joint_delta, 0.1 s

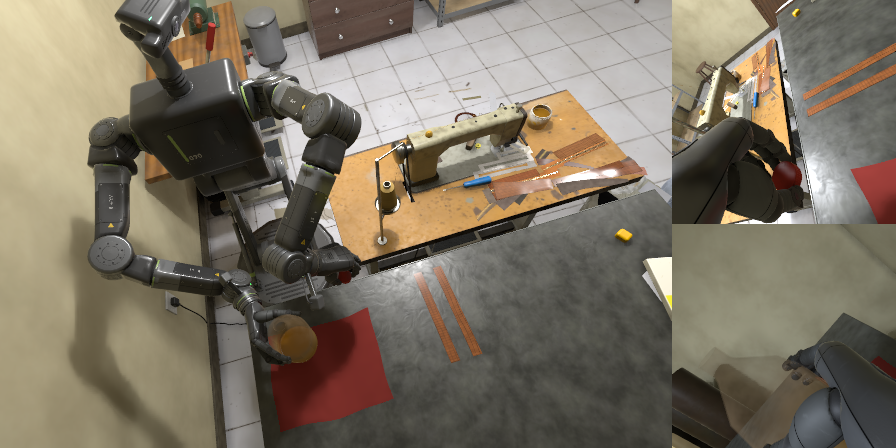R joints 79 10 -117 79 -35 -57 -138, 609 101 172, 47 88 7, 88 -47 3, 90, tips 14 -7 124, 21 100 126, 4 96 126, -13 97 123, -28 102 103. L joints 116 22 -133 81 102 -96 150, 505 263 169, 0 0 -100, 24 -97 0, 25, tips 18 -31 125, 20 -72 126, 4 -71 126, -12 -64 122, -28 -65 109. Torso joints 349. Camera 862 275 1039, -51 1 -86, 25 96 -14

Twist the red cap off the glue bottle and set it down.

R493474511410522523508486t500544497i499473503m501482499r501491501l500500500 L417504529479442519526485t500486496i500509498m500507499r500500500l500500500
